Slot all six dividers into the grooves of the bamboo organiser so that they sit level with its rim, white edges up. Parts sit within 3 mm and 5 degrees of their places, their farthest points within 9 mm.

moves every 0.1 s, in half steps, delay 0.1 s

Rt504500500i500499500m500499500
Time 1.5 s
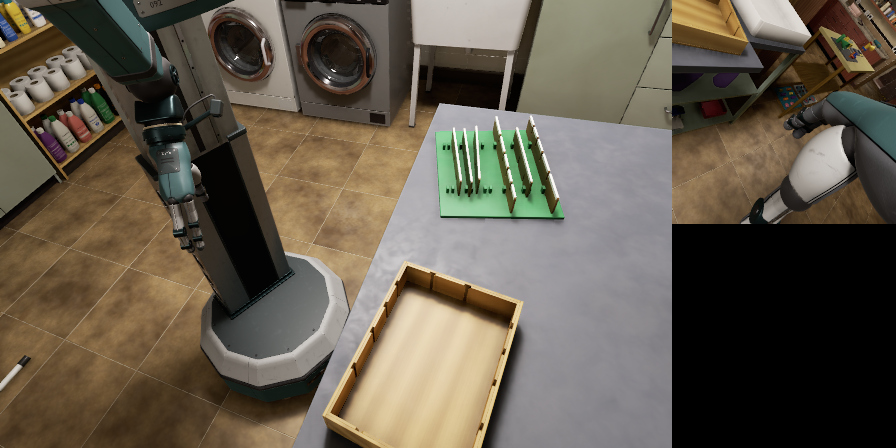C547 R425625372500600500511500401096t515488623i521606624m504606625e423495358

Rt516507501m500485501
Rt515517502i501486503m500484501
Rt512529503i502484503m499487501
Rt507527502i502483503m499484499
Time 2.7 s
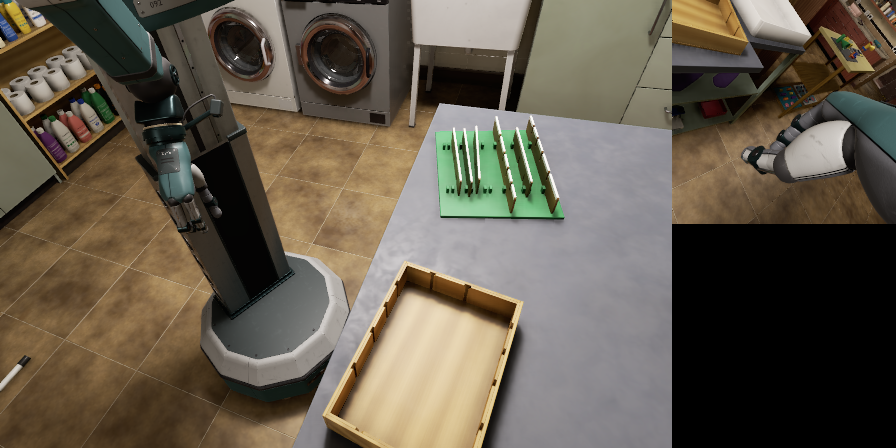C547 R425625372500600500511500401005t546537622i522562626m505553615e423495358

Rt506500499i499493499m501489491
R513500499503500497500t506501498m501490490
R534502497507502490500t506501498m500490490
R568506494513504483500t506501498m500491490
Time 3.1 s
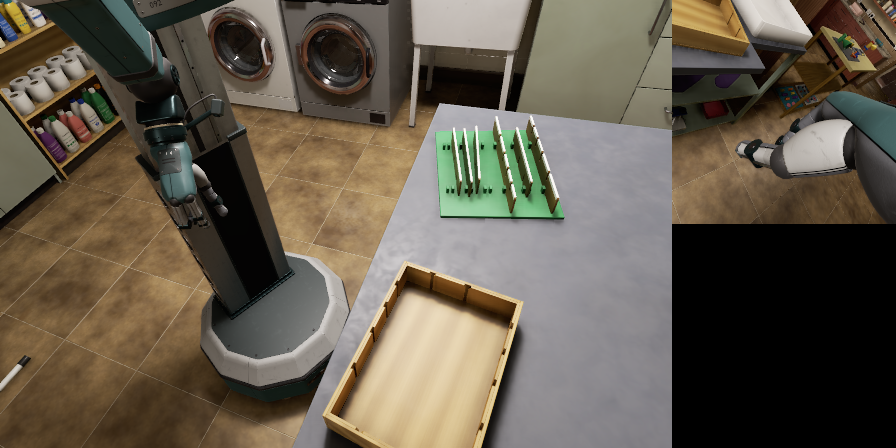C547 R428625372504600502511502401000t553538620i521555625m505539602e426494359

R604506494521506477500t505500498m500492489
R627504500528510475500t505500498m500493489
R635498509531512478500t505500498m500494489
R633492521530512481500t505501498m500496490
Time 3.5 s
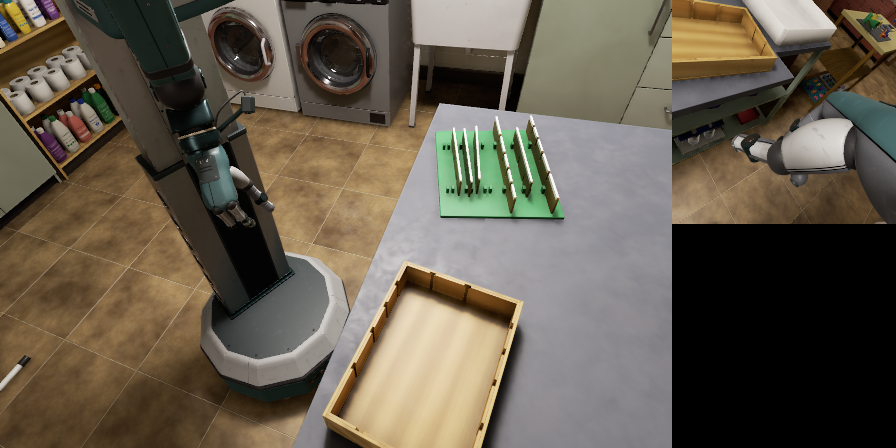C547 R453626372521596520506519402000t560538617i521555625m505529588e447486368

R632488533531512486500t505501497m500499492
R629486544530514490500t504501498m500501495
R626480554529514494500m500501495
R621476565528516497500m500502495
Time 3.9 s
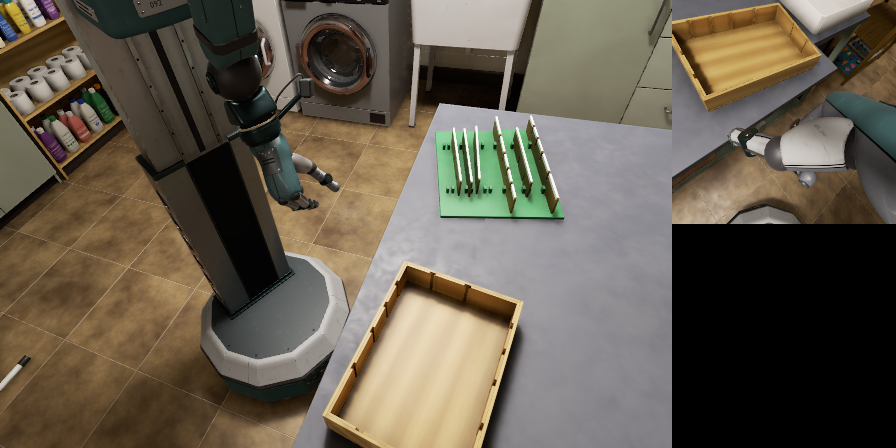C547 R480623381531588537499539408000t566539615i521555625m505529579e465478384

R614474575525516501500m500502496
R605470583524516503500m500502496
R599466590521516506500m500502496
R593464599519516507500m500502496
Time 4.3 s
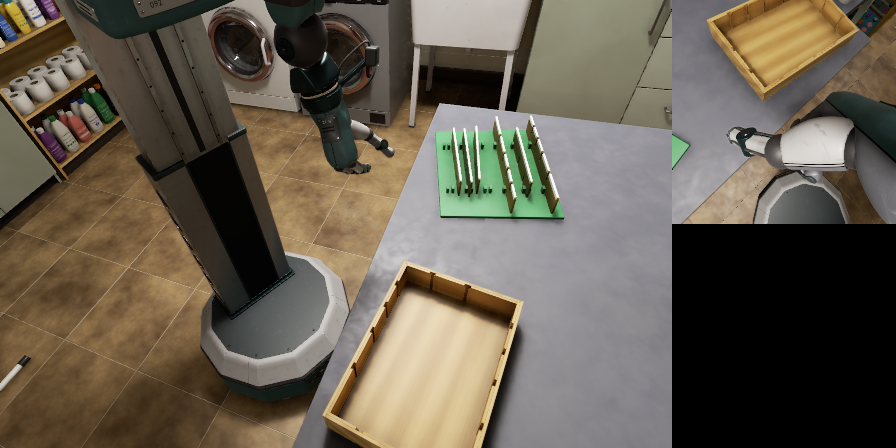C547 R503616398534581548487555417000t566539615i521555625m505531574e476471403

R582462606518516511500m500503496
R570458613515516513500m500503497
R561454617511516513500m500503497
R551452620508516515500m500503497
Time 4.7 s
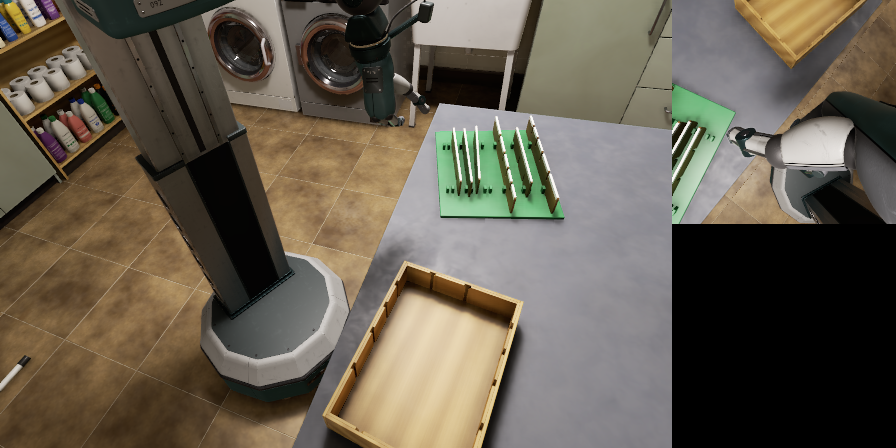C547 R518607421533578553473561426000t566539615i521555625m505535569e479465423

R543452622506516514500m500503497
R530460602503512513500m500503497
R519470572502508509500m500503497
R510482538501504504500
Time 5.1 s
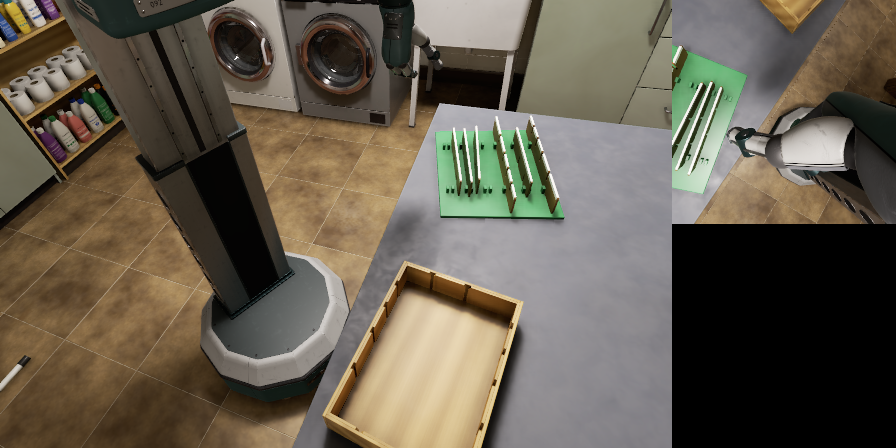C547 R525599443531580552461560431000t566539615i521555625m505539565e478461438

hold
R500500500500500500500
hold
hold
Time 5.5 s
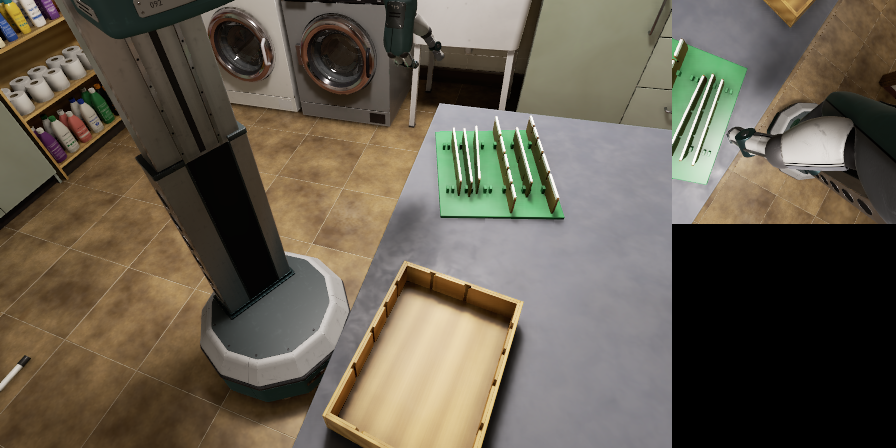C547 R525598444531580552460560431000t566539615i521555625m505540564e478460439

R500504500
R500516500e500516500
R501532498e498532499
R501546498e500546500
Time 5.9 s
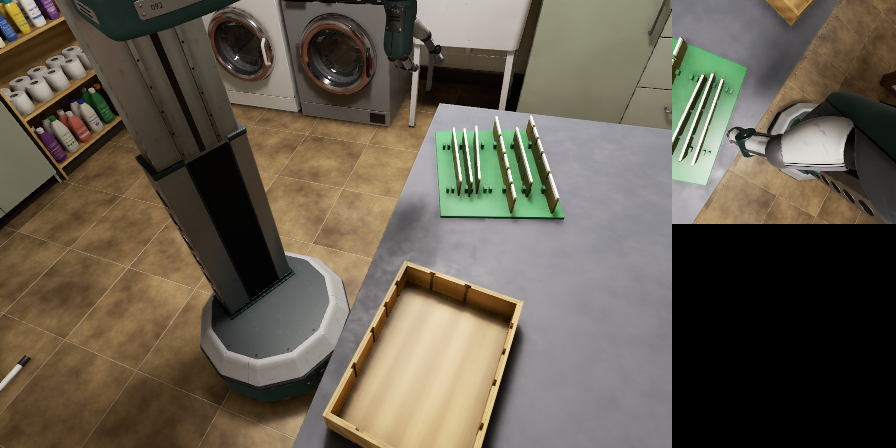C547 R525602444530580552460560431000t566539615i521555625m505540564e478464439

R500554500e504550499
R500552500e504550501
R500546500e500546500
R500544500e500544500
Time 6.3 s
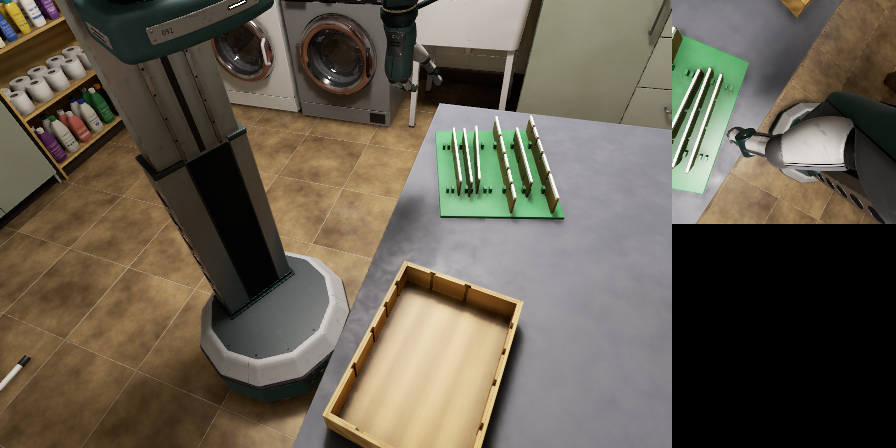C547 R526613444531580552460560431000t566539615i521555625m505540564e479475439

R498542499e500542500
R500540500e500542500
R500536500e496538501
R500524500e492528500
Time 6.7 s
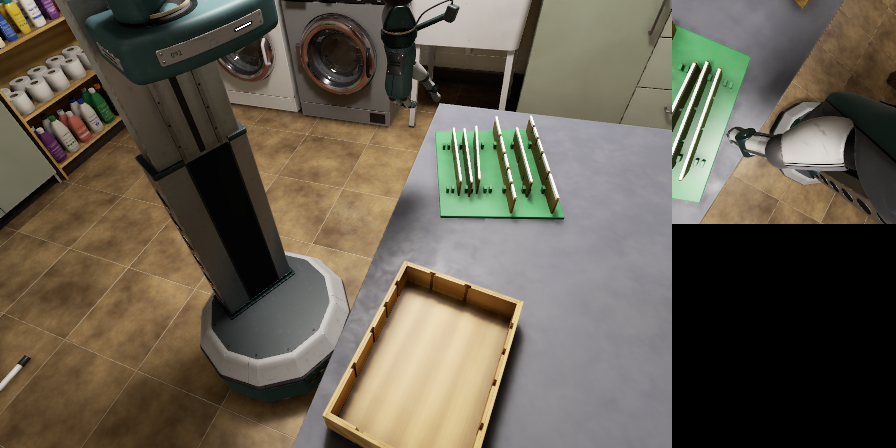C547 R526622444531580552460560431000t566539615i521555625m505540564e478483439

R498508499
hold
hold
hold
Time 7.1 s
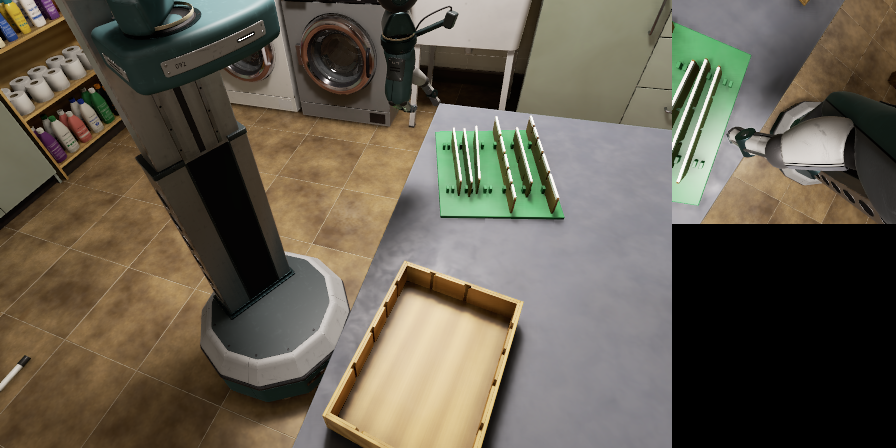C547 R525622444531580552460560431000t566539615i521555625m505540564e477485439

hold
B502500501
B510500507
B524500516
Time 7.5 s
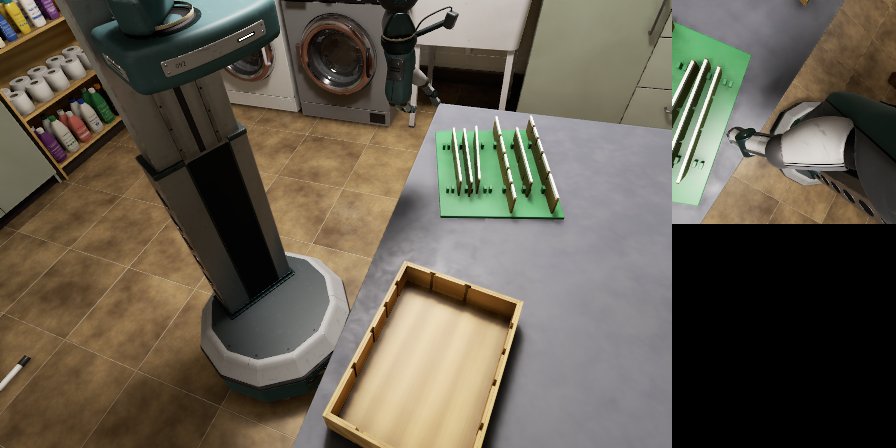C547 R526622444530580552460560431000t566539615i521555625m505540564e478485439

B538501526
B549501534
R502502499 B557502538
B561502541
